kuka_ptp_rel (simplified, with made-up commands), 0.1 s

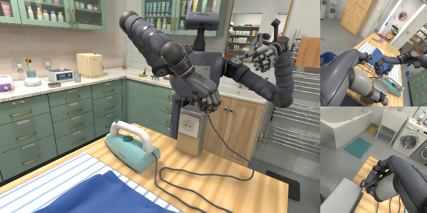R joints -40 146 31 91 -5 46 137, 540 -141 245, -23 23 -94, 62 79 4, 29, tips 18 29 124, 22 73 125, 4 72 125, -12 70 121, -27 66 109. L joints 61 32 -15 124 -102 82 -91, 452 56 403, -12 -92 -37, -99 11 3, 96, tips 15 12 123, 21 -106 124, 4 -106 125, -13 -107 122, -28 -104 102. Torso joints 672. Camera 1126 -423 468, -92 18 -36, 17 98 6

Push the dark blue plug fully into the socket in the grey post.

R: PTP_REL {A1 -0.31, A2 -2.71, A3 1.00, A4 0.99, A5 -0.89, A6 1.33, A7 1.49}
R: GRIP(14.0)
L: PTP_REL {A1 0.05, A2 -0.01, A3 -0.02, A4 -0.01, A5 0.00, A6 0.01, A7 0.03}
